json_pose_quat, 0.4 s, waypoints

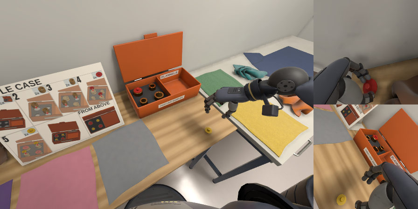R 383 -289 984, 0 0 -100, 64 77 0, 47, tips 15 16 125, 24 78 126, 6 78 126, -10 40 66, -21 39 60. L 406 758 874, 0 0 -100, -70 -71 0, 26, tips 15 -26 124, 24 -67 126, 7 -68 126, -10 -40 66, -22 -39 60. Base. Head -8 50. Camera 126 -11 1384, 64 -9 -77, -14 -99 0
{"right": {"position": [0.383, -0.289, 0.984], "rotation": [0.003, 0.338, 0.941, 0.000], "gripper": 0.047, "thumb": [0.015, 0.016, 0.125], "index": [0.024, 0.078, 0.126], "middle": [0.006, 0.078, 0.126], "ring": [-0.010, 0.040, 0.066], "little": [-0.021, 0.039, 0.060]}, "left": {"position": [0.406, 0.758, 0.874], "rotation": [0.000, -0.925, 0.381, 0.001], "gripper": 0.026, "thumb": [0.015, -0.026, 0.124], "index": [0.024, -0.067, 0.126], "middle": [0.007, -0.068, 0.126], "ring": [-0.010, -0.040, 0.066], "little": [-0.022, -0.039, 0.060]}, "base": [0.000, 0.000, 0.000], "head": [-0.139, 0.874]}

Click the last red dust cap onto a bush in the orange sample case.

{"right": {"little": [-0.021, 0.039, 0.059]}, "left": {"position": [0.405, 0.758, 0.874], "gripper": 0.018, "thumb": [0.015, -0.027, 0.124], "index": [0.024, -0.064, 0.126], "middle": [0.007, -0.057, 0.126], "little": [-0.021, -0.039, 0.060]}}
